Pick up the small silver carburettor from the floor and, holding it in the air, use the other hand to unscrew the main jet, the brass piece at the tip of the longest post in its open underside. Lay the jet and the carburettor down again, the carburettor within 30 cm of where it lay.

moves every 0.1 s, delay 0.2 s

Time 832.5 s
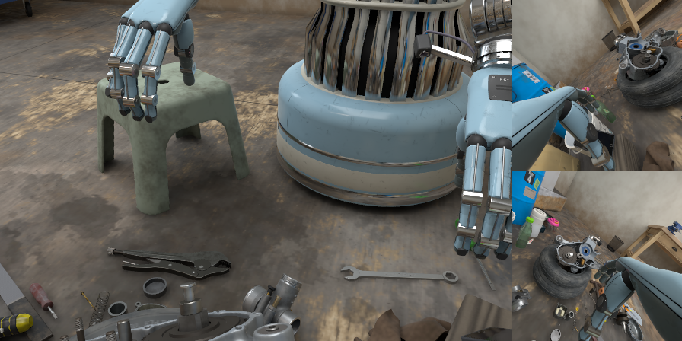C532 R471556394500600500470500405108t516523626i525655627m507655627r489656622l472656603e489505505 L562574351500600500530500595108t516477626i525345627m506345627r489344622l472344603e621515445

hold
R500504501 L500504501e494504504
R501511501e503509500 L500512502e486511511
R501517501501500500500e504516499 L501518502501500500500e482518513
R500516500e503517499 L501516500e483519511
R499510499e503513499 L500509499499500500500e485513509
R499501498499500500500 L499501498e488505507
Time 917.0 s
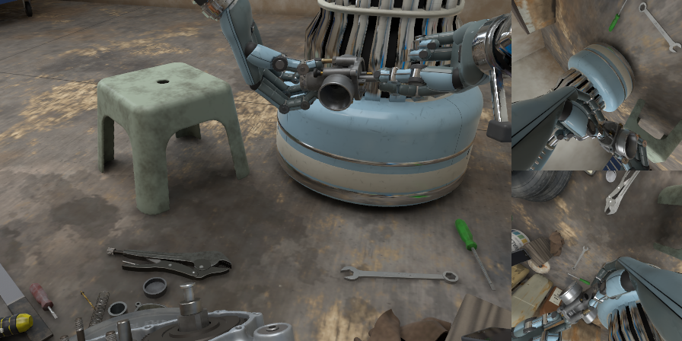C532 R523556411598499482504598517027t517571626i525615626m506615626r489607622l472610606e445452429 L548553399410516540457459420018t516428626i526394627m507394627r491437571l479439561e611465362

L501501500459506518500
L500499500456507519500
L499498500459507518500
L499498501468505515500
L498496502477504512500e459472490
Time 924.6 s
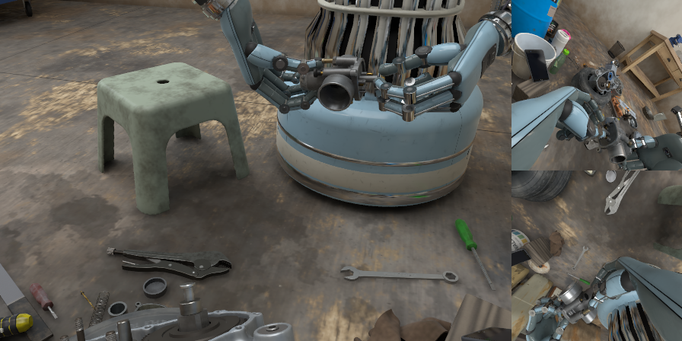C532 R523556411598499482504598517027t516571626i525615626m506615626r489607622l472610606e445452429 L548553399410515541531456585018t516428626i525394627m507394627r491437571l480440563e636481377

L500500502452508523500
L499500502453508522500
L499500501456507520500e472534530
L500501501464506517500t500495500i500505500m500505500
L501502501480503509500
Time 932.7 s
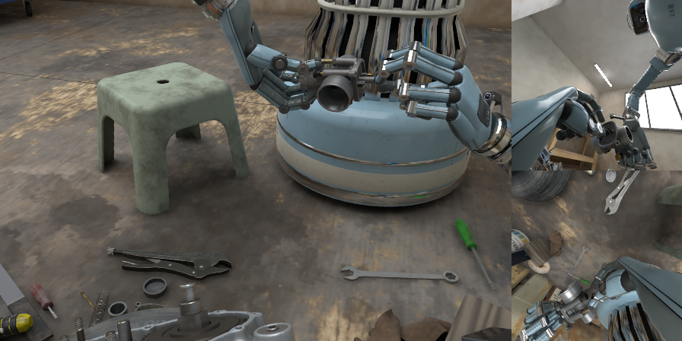C532 R523556411598499482504598517027t517571626i525615626m506614627r489607622l472610606e445452429 L548554399410513542535580549010t516424627i526399628m506397627r490437572l479439563e618511401

Lt500493498i499505500m500505500
Lt500501500m500505500
Lt500498500i500501500m500504500
Lt500497500
Lt500494499m500500499
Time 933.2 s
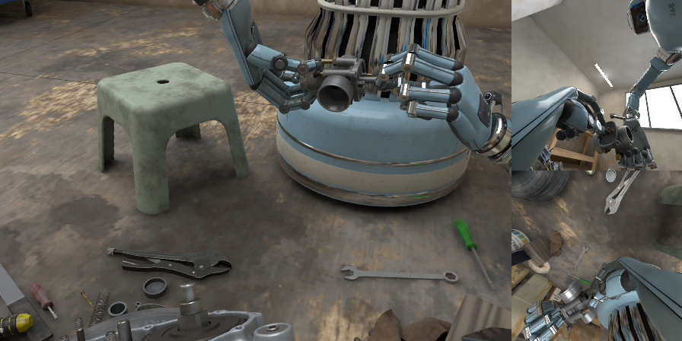C532 R523556411598499482504598517027t517571626i525615626m506614627r489607622l472610606e445452429 L548554399410514542535580549000t516421626i525406628m506404628r490437572l479439563e618511401

Lt500499500i500501500
Lt500498499i499502499m500501499r500500498l501500499
Lt501496499i499503499m500503499r500501496l501500496
hold
Li499503499r500500496l501500496
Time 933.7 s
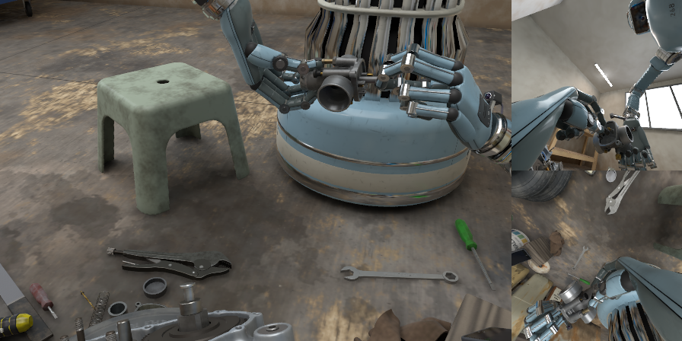C532 R523556411598499482504598517027t517571626i525615626m506614627r489607622l472610606e445452429 L548554399410514542535580549000t516419626i526407628m506405627r490437572l479439562e618511401

L500499500507499496500r500500496l501500497
Rt499513497i499483497 L500499500522496489500r500500496l501500497
L501499500534494484500r500500496l500500497
L501499500539494482500t500497499r500500496l500500497
L501499500541494481500r499500496l500500497e537468484
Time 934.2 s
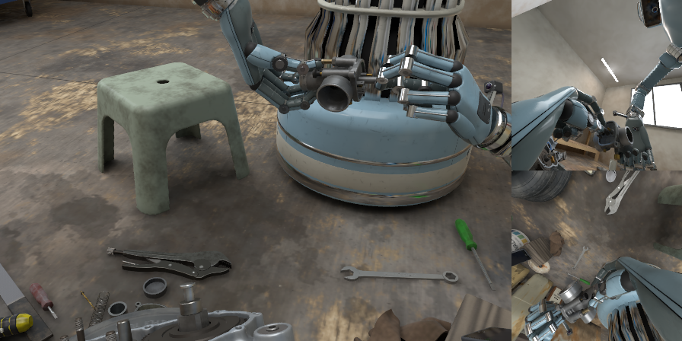C532 R523556411598499482504598517027t516571626i525615626m506614627r489607622l472610606e445452429 L548554399410514542539569561000t517418625i525408627m506406627r491438565l480439556e624508398

L501499500542494480500r499500497l500499497
L501499500542494480500t500497499i500502500m500503500r499499498e527464483
L501498500542493481500t500497499i500502500m500504499r500498498l500499498
L501499500541494481500t500497499e513462480
L500499500541495481500t500496498i499504499m500503499
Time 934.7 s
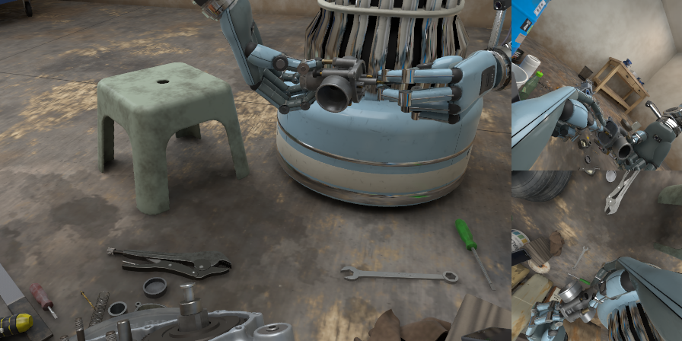C532 R523556411598499482505598517027t516571626i526615626m506614627r489607622l472610606e445452429 L548554399410514541540491591000t517416625i525409627m506406627r490438560l478438552e643491390

L500499500541494480500m500503500r499498499e495459471
L500499501541494480500
L500499501539495482500e473455464
L499498501533496485500e458453462
L499499499528497487500
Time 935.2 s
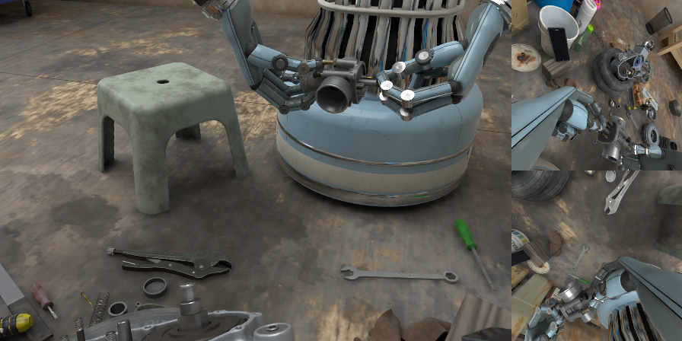C532 R523556411598499482504598517027t516571626i526615626m506614627r489607622l472610606e445452428 L548554399410514541513418556000t516415624i525411627m507410627r490435558l478438551e644470377

L500501497524497488500
Rt502513497i497483497 L502501496514498491500
L503500496505500495500e481486493
L505500497t500498499e493493497
L507500497t500498500i500501500m500502499l501500500e500497500
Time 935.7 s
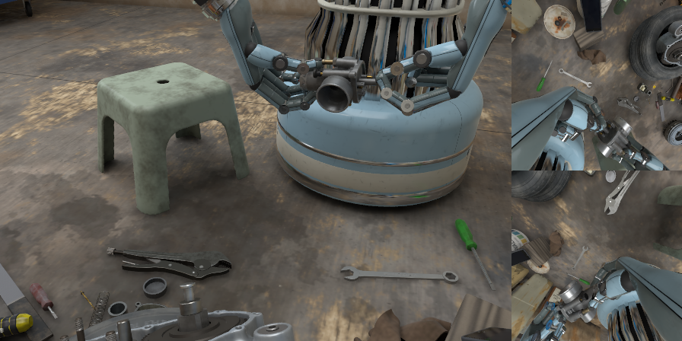C532 R523556411598499482504598517027t515571626i526615626m506614627r489607622l472610606e445452428 L548553399410512541492401512000t517415624i525412627m507409627r490435558l478438551e624450362

L507499496t500500501i500496500m500498500r500501502l501500502e505496501
L508498496r500501504l502501503e506496502
L506499497t500501501i500497500m500498500r500501505l502501504e504497501
Lr500501507l501501506e501499500
Lr500501507l501501506
